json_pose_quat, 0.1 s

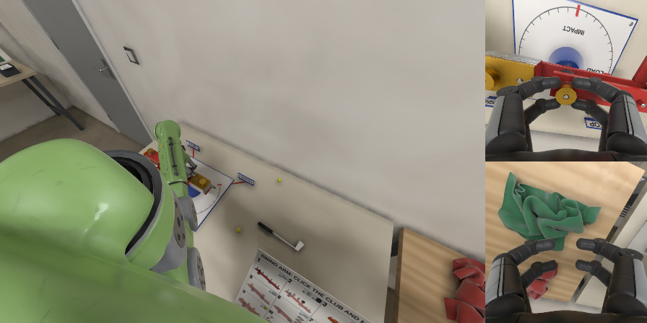R 227 -644 195, 0 0 -100, -31 95 0, 28, tips 18 -22 130, 18 22 130, -18 22 130, -18 -22 130. L 358 508 161, -1 0 -100, -17 99 0, 14, tips 19 15 130, 18 -15 130, -18 -15 131, -18 15 130. Base. Camera 96 37 849, 52 31 -79, 51 -86 0
{"right": {"position": [0.227, -0.644, 0.195], "rotation": [0.001, -0.159, 0.987, 0.001], "gripper": 0.028, "thumb": [0.018, -0.022, 0.130], "index": [0.018, 0.022, 0.130], "middle": [-0.018, 0.022, 0.130], "ring": [-0.018, -0.022, 0.130]}, "left": {"position": [0.358, 0.508, 0.161], "rotation": [0.004, 0.084, -0.996, -0.002], "gripper": 0.014, "thumb": [0.019, 0.015, 0.130], "index": [0.018, -0.015, 0.130], "middle": [-0.018, -0.015, 0.131], "ring": [-0.018, 0.015, 0.130]}, "base": [0.000, 0.000, 0.000]}

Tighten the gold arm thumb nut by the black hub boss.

{"right": {"index": [0.018, 0.023, 0.131], "middle": [-0.018, 0.022, 0.131], "ring": [-0.018, -0.022, 0.131]}, "left": {"position": [0.359, 0.509, 0.162], "rotation": [0.001, 0.317, -0.949, -0.004], "index": [0.018, -0.016, 0.131], "middle": [-0.018, -0.016, 0.131], "ring": [-0.018, 0.016, 0.130]}}
